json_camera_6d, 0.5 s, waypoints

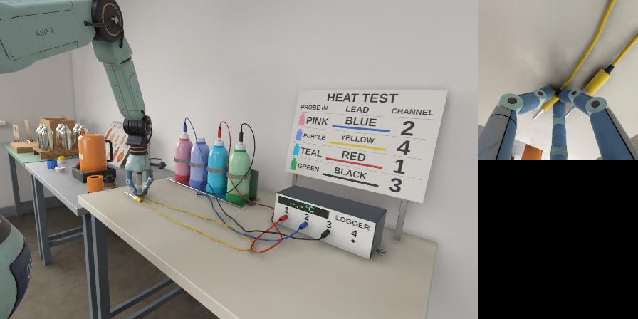R -373 121 931, -8 96 27, -64 16 -75, 8, tips 0 -17 148, 7 5 147, -8 6 147. Base. Camera 345, 6 -98 -20
{"arm": {"position": [-0.373, 0.121, 0.931], "rotation": [0.767, 0.231, -0.598, -0.636, 0.160, -0.755], "gripper": 0.008, "thumb": [0.000, -0.017, 0.148], "index": [0.007, 0.005, 0.147], "middle": [-0.008, 0.006, 0.147]}, "base": [0.000, 0.000, 0.000]}

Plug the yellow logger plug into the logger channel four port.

{"arm": {"position": [-0.371, 0.096, 0.926], "rotation": [0.767, 0.232, -0.598, -0.636, 0.160, -0.755], "gripper": 0.000, "thumb": [0.000, -0.008, 0.145], "index": [0.006, 0.002, 0.145], "middle": [-0.004, -0.002, 0.144]}, "base": [0.000, 0.000, 0.000]}
